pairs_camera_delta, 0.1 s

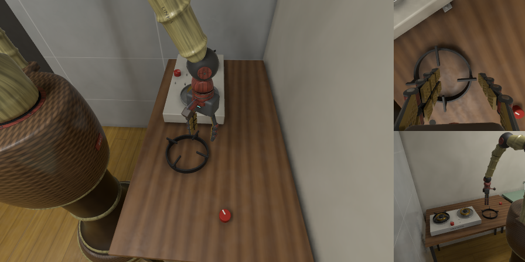R 22 3 723, 2 63 78, 85 40 -35, 71. Base. Camera 1501, -3 -64 -77

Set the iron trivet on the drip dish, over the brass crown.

position x=+3 y=+40 z=-8 rotation rx=-0.5 ry=-1.0 rz=-2.0 | base forward=+0 left=+0 turn_left=+0.0
